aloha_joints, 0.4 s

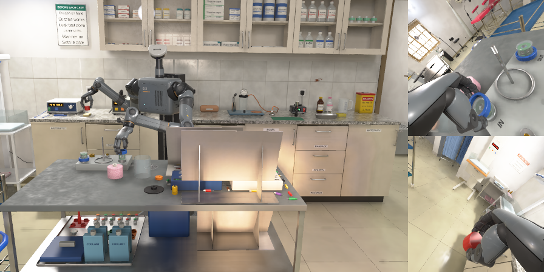R joints -36 24 78 128 45 -95 15, 87 -677 223, 0 0 -100, 45 -90 0, 32, tips 17 21 123, 26 70 125, 6 69 125, -14 43 57. L joints 31 29 -39 105 11 -89 58, 603 119 106, -1 1 -100, -98 -18 1, 50, tips 16 -13 124, 27 -80 124, 6 -79 124, -14 -43 56. Torso joints 697. Base. Camera 2041 1393 656, -86 -45 -24, -46 89 2
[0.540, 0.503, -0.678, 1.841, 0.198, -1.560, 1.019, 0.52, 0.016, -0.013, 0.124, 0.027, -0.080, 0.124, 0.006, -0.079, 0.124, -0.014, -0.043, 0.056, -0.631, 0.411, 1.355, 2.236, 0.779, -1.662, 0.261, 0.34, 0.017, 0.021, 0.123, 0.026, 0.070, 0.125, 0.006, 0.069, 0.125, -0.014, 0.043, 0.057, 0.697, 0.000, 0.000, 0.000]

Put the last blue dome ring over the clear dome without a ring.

[0.532, 0.503, -0.681, 1.840, 0.192, -1.552, 1.021, 0.36, 0.018, -0.030, 0.122, 0.028, -0.072, 0.124, 0.005, -0.070, 0.122, -0.013, -0.043, 0.056, -0.631, 0.411, 1.356, 2.236, 0.779, -1.662, 0.261, 0.18, 0.017, 0.035, 0.120, 0.026, 0.064, 0.123, 0.006, 0.061, 0.122, -0.013, 0.042, 0.056, 0.697, 0.000, 0.000, -0.001]
